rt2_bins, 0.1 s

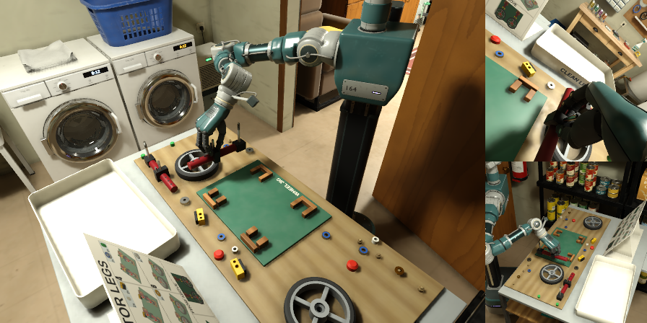R 440 -344 125, 5 -1 -100, 91 -42 5, 14, tips 15 33 124, 24 62 125, 6 62 125, -10 42 56, -22 42 51. Base. Camera 1060 118 703, -67 -39 -64, -47 88 -5

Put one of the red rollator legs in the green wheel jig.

0 131 136 127 128 127 128 254 128 128 128 128 128 128 128 128 128 128 128 128 128 128 128 128 128 128
